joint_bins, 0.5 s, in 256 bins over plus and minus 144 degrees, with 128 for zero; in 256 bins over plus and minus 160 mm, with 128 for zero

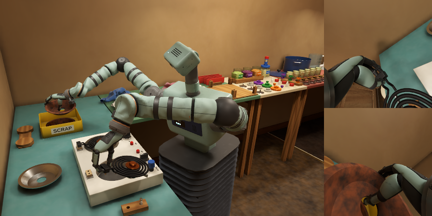R joints 50 123 -66 100 42 -42 115, 468 -699 139, 33 -37 -87, 57 -66 50, 55, tips 13 1 105, 20 73 105, 5 65 105. L joints 125 50 -91 83 109 -83 86, 637 82 213, 0 0 -100, -100 0 0, 13, tips 11 -30 104, 21 -55 105, 4 -55 106. Torso joints 167. Base. Camera 981 645 663, -68 -63 -37, -69 73 1

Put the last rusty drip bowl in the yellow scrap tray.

127 126 128 121 131 128 125 128 127 128 128 128 128 128 129 129 128 128 128 128 128 128 128 128 0 128 128 128 128 128 128 128 128 128 128 128 128 128
